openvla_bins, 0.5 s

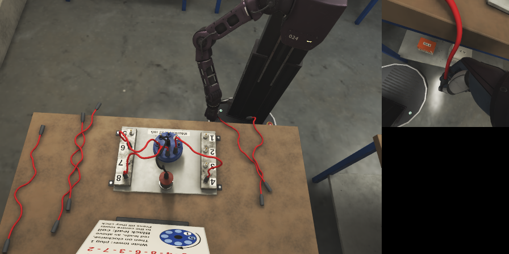R 138 -59 1531, 29 2 96, -35 93 9, 10, tips 10 29 105, 18 50 107, 3 54 109, -8 33 56, -18 33 50. Base. Camera 2069, 8 -44 -90

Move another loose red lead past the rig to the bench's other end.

134 92 52 110 129 138 0 128 128 128 128 128 128 128 128 128 128 128 128 128 128 128 128 128 128
